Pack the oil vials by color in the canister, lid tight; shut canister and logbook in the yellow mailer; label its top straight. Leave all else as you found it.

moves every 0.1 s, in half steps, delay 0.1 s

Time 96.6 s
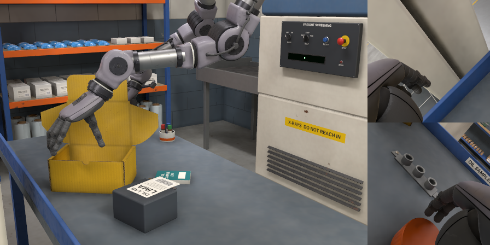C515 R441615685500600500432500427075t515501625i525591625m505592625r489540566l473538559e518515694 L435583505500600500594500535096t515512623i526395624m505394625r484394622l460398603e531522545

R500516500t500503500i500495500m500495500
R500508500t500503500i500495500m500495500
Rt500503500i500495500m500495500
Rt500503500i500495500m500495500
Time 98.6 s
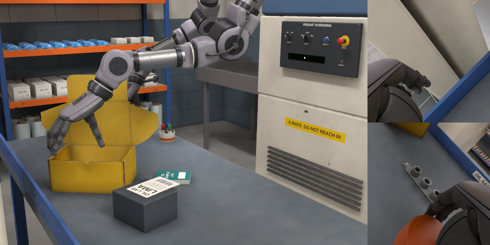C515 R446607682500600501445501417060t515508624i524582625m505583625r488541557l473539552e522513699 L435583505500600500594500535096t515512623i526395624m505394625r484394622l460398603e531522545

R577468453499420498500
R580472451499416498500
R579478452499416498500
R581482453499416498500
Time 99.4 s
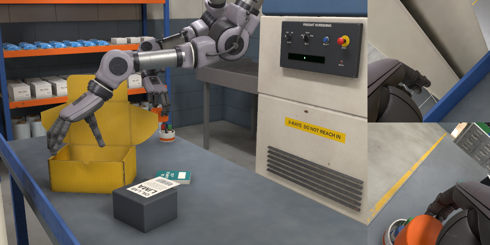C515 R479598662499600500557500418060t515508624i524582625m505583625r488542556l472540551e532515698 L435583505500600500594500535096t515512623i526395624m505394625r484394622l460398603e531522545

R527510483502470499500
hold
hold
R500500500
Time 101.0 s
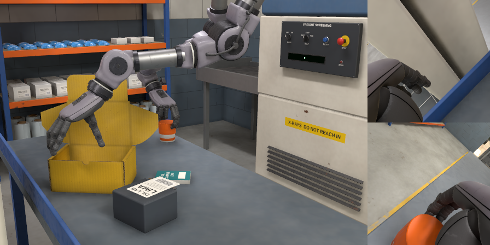C515 R484610659500600500569500428060t517508624i524582625m505582625r488543556l472541550e534524683 L435583505500600500594500535096t515512623i526395624m505394625r484394622l460398603e531522545

R502514499500570500500
R502514499501586502500t501539493
R502514499501594502500
R500514500500594500500
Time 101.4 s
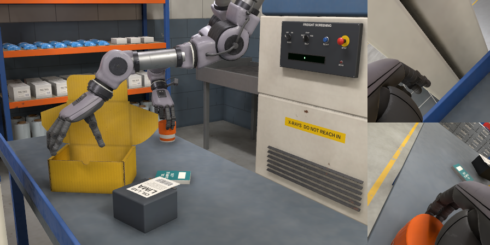C515 R484611659500600501523501403060t517507624i524582625m505582625r488543556l472541550e540518692 L435583505500600500594500535096t515512623i526395624m505394625r484394622l460398603e531522545

R500514500498596501500
R500514500499594503500
R501514502501596502500
R501514502500594500500
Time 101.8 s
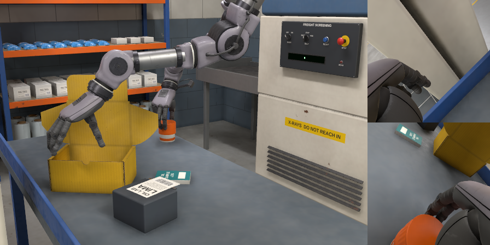C515 R484611658500600501454501411060t516507624i524582625m505582624r488543556l472541550e553513696 L435583505500600500594500535096t515512623i526395624m505394625r484394622l460398603e531522545

R501514502501586502500
R502514503501578502500
R502514503501572502500
R502514503500568500500
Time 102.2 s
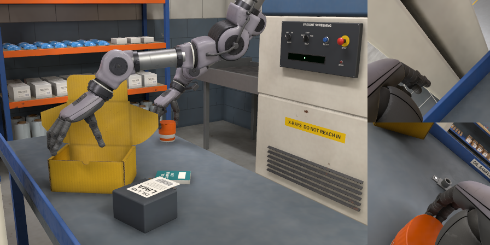C515 R483611659501600500411501454060t516506624i524581625m505581624r488543556l472541550e567515684 L435583505500600500594500535096t515512623i526395624m505394625r484394622l460398603e531522545

R503514501500562500500
R503512501502562499500
R503514501503566501500
R504514502501570502500
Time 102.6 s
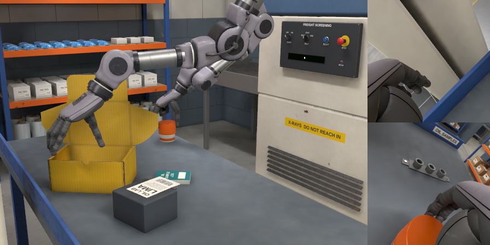C515 R483611659501600500400501499060t515506624i524581625m505581624r488543556l472541550e572517673 L435583505500600500594500535096t515512623i526395624m505394625r484394622l460398603e531522545

R504514502500578500500
R504514502500588500500
R504514502500592500500
R505514504500594500500
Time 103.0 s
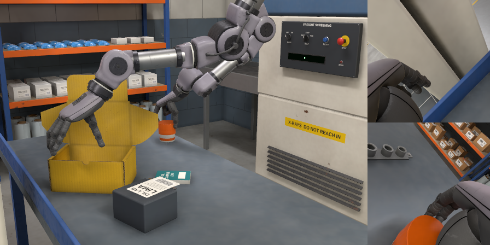C515 R483611659500600499417500555060t514506624i524581625m505581624r488543556l472541550e572520662 L435583505500600500594500535096t515512623i526395624m505394625r484394622l460398603e531522545

R506514501502598499500
R506514501502598499500
R506514501501596497500
R507514500499596498500
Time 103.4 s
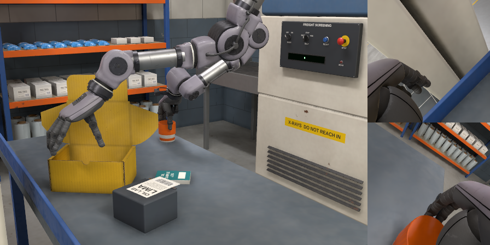C515 R483611660499600499471500596060t513506624i524581625m505581624r488543556l472541550e564526651 L435583505500600500594500535096t515512623i526395624m505394625r484394622l460398603e531522545

R507514500501588497500
R506514498501570497500
R506508498501546497500
R506502498499520498500
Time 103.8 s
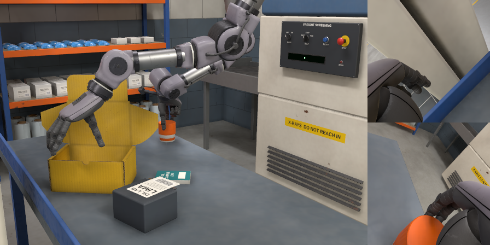C515 R483611660499600500528500596060t513506624i524581625m505581624r488543556l472541550e551530647 L435583505500600500594500535096t515512623i526395624m505394625r484394622l460398603e531522545

R503500498
hold
hold
hold
Rt502528496i499486498m500487497
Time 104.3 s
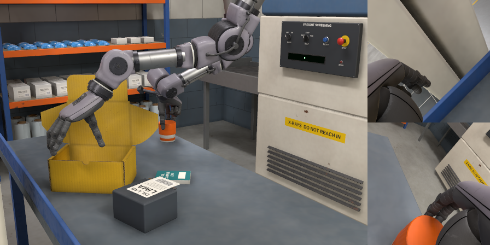C515 R484611660500600500533500594061t514506624i524581625m505582625r488543556l472541550e549530647 L435582505500600500594500535096t515512623i526395624m505394625r484394622l460398603e531522545

Rt500508500i500496500m500496500
Rt500499500i500501500m500501500
hold
Ri500501500m500501500
R500500500500496500500t501500500
R500500500500476500500t500498500i500503500m500503500
R500500500500454500500t500495500i501509500m500508500r500499503l500499503
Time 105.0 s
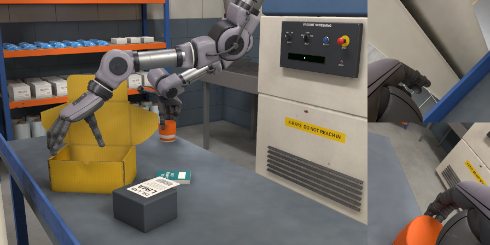C515 R484611660500600499530501595065t514504624i524583625m505584625r488543556l472541550e550530647 L435582505500600500594500535096t515512623i526395624m505394625r484394622l460398603e531522545

R500500500500432500500t500493500i501511500m500511500r500498506l500499504
R499500498501414502500t501496500m500508500r500497507l500499504
R499500498501408502500t501500500i500503500m500503500r500498506l500499505
R499500498498406501500r500499504
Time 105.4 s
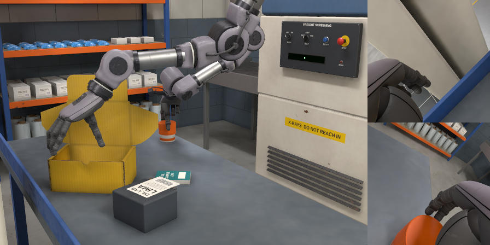C515 R484611659501600500476500597082t515497624i525594625m505594625r489540563l472539555e560528648 L435582505500600500594500535096t515512623i526395624m505394625r484394622l460398603e531522545

R499498498498406501500l500499504
R500498500499406503500l500499502
R500500500499406503500r500500501
R500500500498406501500
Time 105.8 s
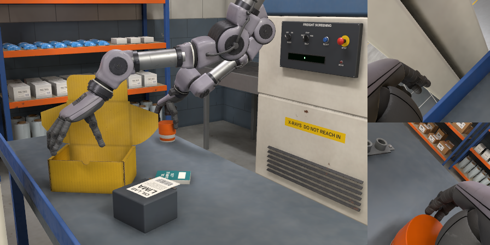C515 R484611659501600500420501559080t515499624i525594625m505594625r489540565l473538559e571522658 L435583505500600500594500535096t515512623i526395624m505394625r484394622l460398603e531522545

R499498498498412501500
R499498498498420501500
R500500500498428501500
R500500500500434500500
